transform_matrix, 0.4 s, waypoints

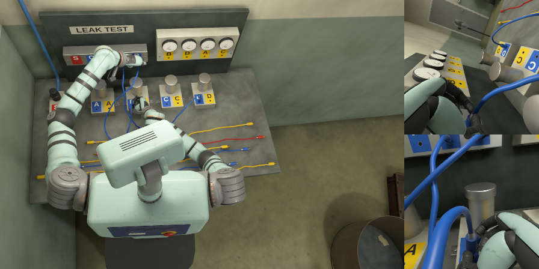R 520 98 55, 20 74 -64, 96 -29 -3, 0, tips 15 27 90, 17 48 91, 4 29 69. L 634 59 206, 45 -13 -89, -10 98 -19, 0, tips 16 -28 90, 16 -44 92, 6 -38 53. Base. Camera -205 -12 1340, 40 -15 -90, -6 -99 14
right matrix: 0.207 0.958 0.199 0.520 0.608 -0.286 0.741 0.098 0.767 -0.032 -0.641 0.055; gripper: 0.000; thumb: 0.015 0.027 0.090; index: 0.017 0.048 0.091; middle: 0.004 0.029 0.069
left matrix: -0.888 -0.104 0.448 0.634 -0.178 0.976 -0.127 0.059 -0.424 -0.193 -0.885 0.206; gripper: 0.000; thumb: 0.016 -0.028 0.090; index: 0.016 -0.044 0.092; middle: 0.006 -0.038 0.053
base: 0.000 0.000 0.000

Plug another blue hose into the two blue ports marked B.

right matrix: 0.208 0.958 0.199 0.521 0.608 -0.286 0.740 0.097 0.766 -0.033 -0.642 0.049; thumb: 0.016 0.036 0.086; index: 0.017 0.040 0.086; middle: 0.005 0.029 0.071
left matrix: -0.888 -0.106 0.448 0.636 -0.180 0.975 -0.126 0.059 -0.423 -0.193 -0.885 0.207; thumb: 0.016 -0.041 0.084; index: 0.018 -0.033 0.084; middle: 0.006 -0.037 0.053
